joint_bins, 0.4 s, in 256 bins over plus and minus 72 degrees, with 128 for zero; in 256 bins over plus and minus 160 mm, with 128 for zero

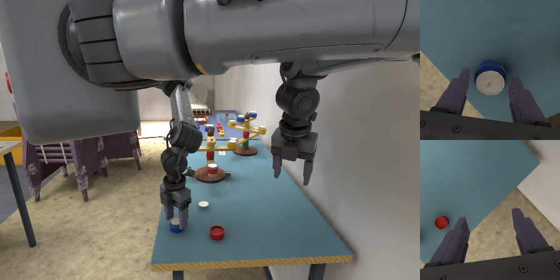R joints 97 55 -104 126 -71 -12 -46, 432 -217 1054, 23 10 -97, 42 -91 0, 62. L joints 73 8 -123 114 -64 -30 29, 229 45 836, 1 1 -100, 26 -96 -1, 56. Torso joints 513. Base. Camera -52 -558 1336, 53 78 -33, 83 -56 1

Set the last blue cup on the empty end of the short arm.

128 128 128 128 128 128 128 168 126 128 127 126 130 127 126 167 128 128 128 128
